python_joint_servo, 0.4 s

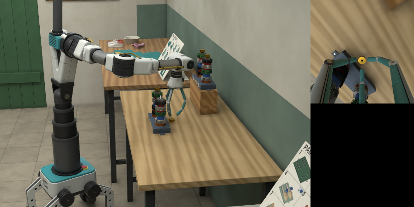R joints 64 89 -66 92 -90 89 -84, 413 -531 50, -8 2 -100, -5 -100 -1, 39, tips 0 -26 199, 23 13 200, -23 12 199. Torso joints 301. Base. Camera -896 -2324 917, 52 78 -34, 83 -55 0
arm.servo_j([1.118, 1.545, -1.146, 1.611, -1.574, 1.547, -1.460])
arm.gripper.move(0.039)
arm.move_thumb(0.000, -0.026, 0.199)
arm.move_index(0.023, 0.013, 0.200)
arm.move_middle(-0.023, 0.012, 0.199)
torso.move(0.301)
base.move(0.000, 0.000, 0.000)

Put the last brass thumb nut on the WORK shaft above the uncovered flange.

arm.servo_j([1.096, 1.609, -1.158, 1.690, -1.574, 1.435, -1.556])
arm.gripper.move(0.038)
arm.move_thumb(0.000, -0.025, 0.199)
arm.move_index(0.022, 0.013, 0.200)
